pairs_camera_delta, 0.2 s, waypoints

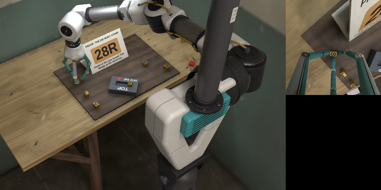R -280 -69 1624, -3 66 75, 88 38 -30, 20, tips 0 -18 199, 14 11 199, -12 6 197. Base. Camera 2010, 3 -66 -75

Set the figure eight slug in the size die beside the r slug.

position x=+2 y=-13 z=-15 rotation rx=-0.1 ry=+0.3 rz=+0.4 grip=-16 thumb thumb_x=+0 thumb_y=+5 thumb_z=-1 index index_x=-5 index_y=-6 index_z=-2 middle middle_x=+2 middle_y=-1 middle_z=+0 | base forward=+0 left=+0 turn_left=+0.0
